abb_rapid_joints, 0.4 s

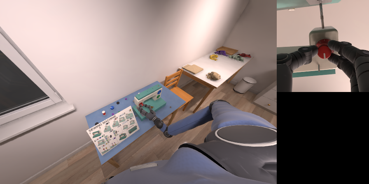R joints 36 53 -109 101 71 -11 -29, 685 -287 916, 96 26 -2, -26 95 17, 19, tips 0 -21 176, 15 19 177, -15 22 177. Torso joints 927. Base. Head -20 45. Camera 131 -37 1745, 66 -24 -71, -34 -94 0
MoveAbsJ [36.4,53.5,-108.7,100.8,71.3,-11.5,-29.5], vmax, fine, tool0;
g_MoveTo 18.6;
Set_thumb [0.0,-20.7,176.1];
Set_index [15.2,19.2,176.7];
Set_middle [-15.2,21.6,176.8];
Set_torso [927.0];
Set_base [0.0,0.0,0.0];
Set_head [-20.0,44.9];

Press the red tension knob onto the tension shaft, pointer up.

MoveAbsJ [36.8,53.0,-108.1,100.0,70.3,-11.9,-28.9], vmax, fine, tool0;
g_MoveTo 3.6;
Set_thumb [0.0,6.5,163.3];
Set_index [15.2,0.9,170.0];
Set_middle [-15.2,1.0,169.1];
Set_base [-0.1,0.0,0.0];
